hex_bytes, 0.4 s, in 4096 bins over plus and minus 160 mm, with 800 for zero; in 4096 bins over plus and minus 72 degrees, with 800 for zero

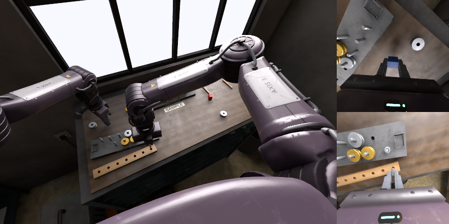R -85 568 266, 0 100 0, 97 0 26, 8. L -328 591 400, 1 100 -1, -81 1 58, 29. Base. Camera 658, 0 79 61, 100 0 0

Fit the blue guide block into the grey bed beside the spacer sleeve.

B116707147FE7FE90CFFF8DEA7F60C7F47FF881FFF800800800
